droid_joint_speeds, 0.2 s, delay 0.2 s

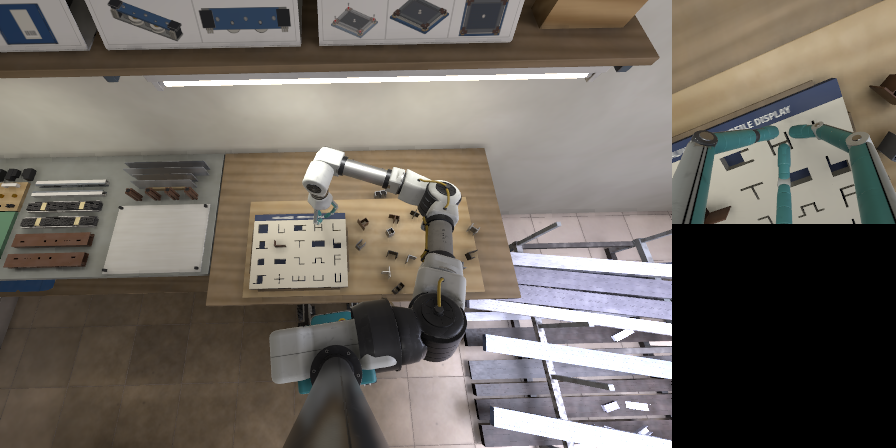R joints 65 28 -78 94 -112 91 33, 473 -18 925, 0 0 -100, -86 -52 0, 14, tips 0 -14 199, 12 7 199, -12 7 200. Torso joints 476. Base. Camera 34 -13 1975, 36 -5 -93, -14 -99 0

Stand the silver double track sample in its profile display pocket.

[-0.03, 0.36, 0.16, -0.24, 0.07, -0.05, 0.30, 0.91, 0.000, 0.000, 0.000, 0.000, 0.000, 0.000, 0.000, 0.000, 0.000, 0.000, 0.000, 0.000, 0.00]
